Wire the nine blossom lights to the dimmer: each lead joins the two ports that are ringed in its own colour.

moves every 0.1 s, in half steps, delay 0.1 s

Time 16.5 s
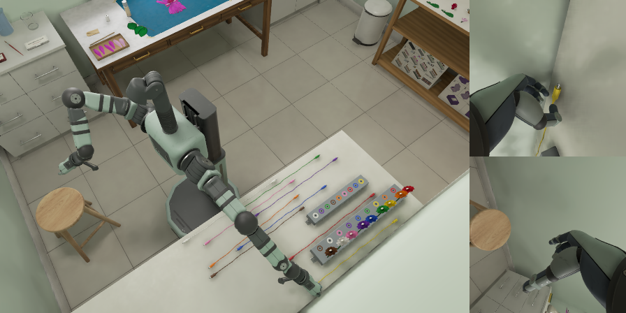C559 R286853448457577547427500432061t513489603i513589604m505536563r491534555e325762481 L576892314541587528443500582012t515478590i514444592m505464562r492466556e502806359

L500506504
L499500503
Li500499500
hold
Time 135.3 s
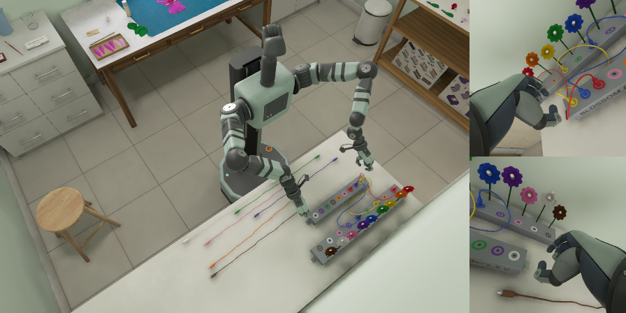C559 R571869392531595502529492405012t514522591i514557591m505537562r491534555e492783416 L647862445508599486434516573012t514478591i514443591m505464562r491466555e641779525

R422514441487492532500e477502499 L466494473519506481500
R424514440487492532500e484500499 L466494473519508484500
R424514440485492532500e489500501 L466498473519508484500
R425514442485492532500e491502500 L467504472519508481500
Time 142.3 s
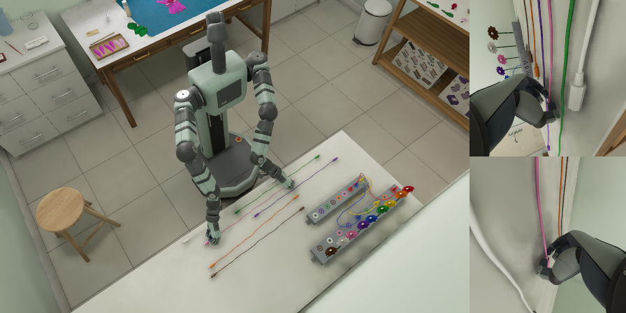C559 R458895367448576462559499419003t515527590i515550592m505537562r491534555e440799436 L562893441559575531453500588003t514473591i515450592m505464562r491466555e531813497

Rt500503500i501495500 Lt500497500i501505500
Rt500504500i501495500 Lt500497500i500505500
Rt500504500i500496500 Lt500501500i500501500
Rt500500499i500499500 Lt500498499i500502499
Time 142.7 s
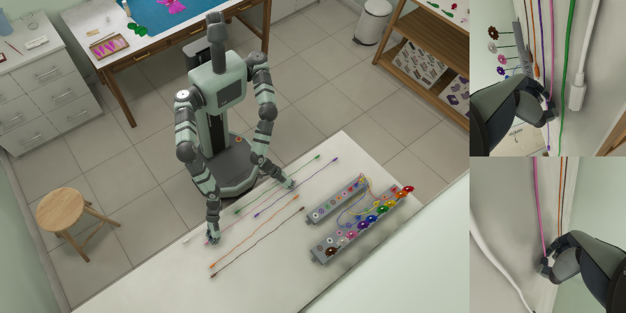C559 R458895367448576462559499419000t515530591i516545592m505537562r491534555e440799436 L562893441559575531453500588000t514470591i515454592m505464562r491466555e530813497

Rt500503498i500496498m500500499r500500499 Lt501496497i501504497m500500498r500500498
Rt500506497i501493496m500500497r500500497 Lt501493497i501507497m501500497
Rt501507497 Lr500500497
Rm500500497r500500498 Lm500500497
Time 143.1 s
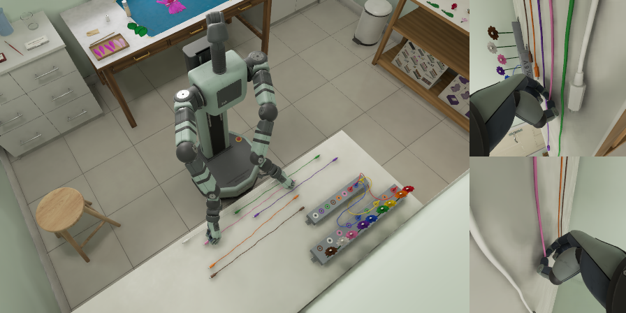C559 R458895367448576462559499419000t514530590i516545592m505537560r491534554e440799436 L562893441559575531453500588000t515470590i516454591m505464560r491466553e530813497

Rm500500497r500500498 Lr500500498
Rr500500498 Lm500500497r500500498
Rm500500497r500500498 Lr500500498
hold
Rm500500498r500501498 Lm500500498r500499498
R500490504m500500498r500501498 L497494504499498503500
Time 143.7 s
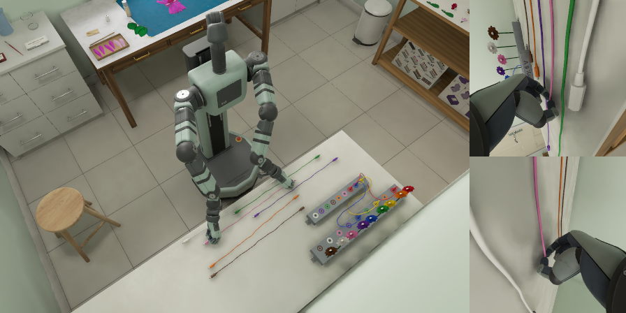C559 R458895367448576462559499419000t514530590i516545592m505537555r491534550e440799436 L562893441559575531453500588000t515470590i516454592m506464556r491466550e530813497

R503476505501500497500 L495480503497498504500
R508450507504502491500t501506497m500501498r500501498 L493454499491496505500m500499498r500499498
R511428512508502485500t501504499i501496498m500501499 L491434496484492508500t500496498i501504498m500499499r500499499
R514418518511504478500m500500501r500501500 L490426498478490514500m500499500r500499500
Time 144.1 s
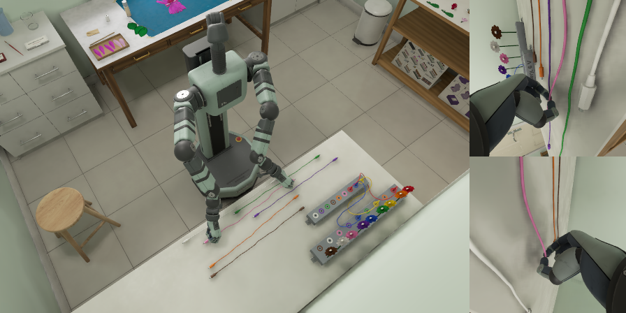C559 R459890368450579464558499419000t514530590i516545592m505537553r491535548e438794436 L561889440556577529452502588000t515470591i516455592m506463554r491465548e532809497

R513422520513504473500m500500502r500500501e441452513 L489426501475488517500m500500502r500500501
R515436524512504471500m500500503r500500502 L493438504473486518500r500500502
R512452528513506473500m500500502 L497454508473486518500m500500502
R513460529515506472500 L499462512472488519500
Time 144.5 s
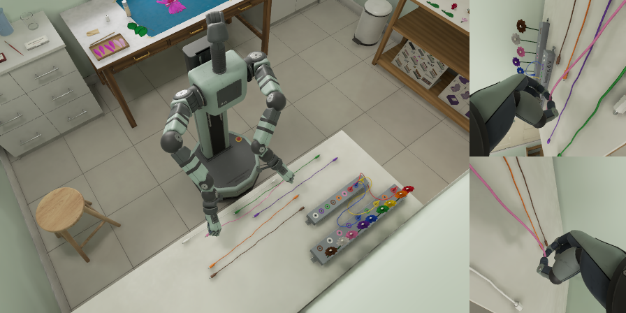C559 R463874372466590472555495417000t515530591i516545592m505537555r491535548e425782439 L558874440544588518443511582000t514470590i516455592m506463555r491465549e540794500

R513462529514504470500 L502464512472488519500
R512464532514504470500 L500464513472486519500e529464521
R511466530514504470500 L498464514472486519500e520460521
R511466530514504470500 L498464514473486518500e518460522
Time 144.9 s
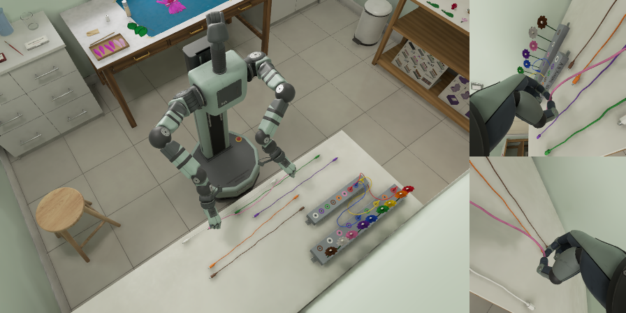C559 R466866379485598483551493414000t515530591i516545592m505537556r491536549e414779443 L558866441530596502434519572000t514470590i516455592m506463556r491464550e549785505

R511466530514504470500 L501466515473486518500
R513466529514506470500 L501468515471486517500
R514468531515506472500 L500470513471486517500
R511474530515504472500 L500474513473488518500
